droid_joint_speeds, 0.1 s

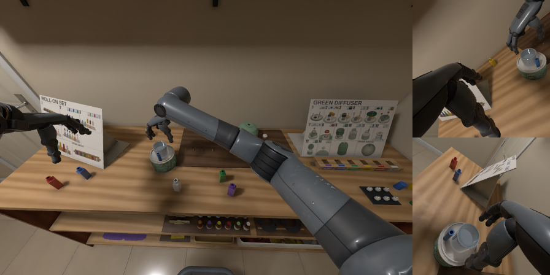R joints 72 6 -52 68 66 -67 -7, 584 217 174, -2 -1 -100, 29 96 -1, 80, tips 17 -2 123, 28 95 125, 6 95 125, -13 40 67. L joints -6 57 37 135 67 -99 20, 427 429 291, -1 1 -100, -100 0 1, 96, tips 17 13 122, 29 -106 123, 6 -107 125, -18 -107 121. Torso joints 703. Base. Head 2 43. Camera 133 4 603, 73 2 -68, 3 -100 0

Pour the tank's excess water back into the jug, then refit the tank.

[0.01, -0.02, 0.00, -0.03, 0.00, 0.00, 0.00, 0.17, 0.000, 0.000, 0.000, 0.000, 0.000, 0.000, 0.000, 0.000, 0.000, 0.000, 0.000, 0.000, 0.00, 0.00, 0.00, 0.00, 0.00, 0.00, 0.00, 0.00, 0.000, 0.000, 0.000, 0.000, 0.000, 0.000, 0.000, 0.000, 0.000, 0.000, 0.000, 0.000, 0.000, 0.000, 0.000, 0.00, 0.00, 0.00]
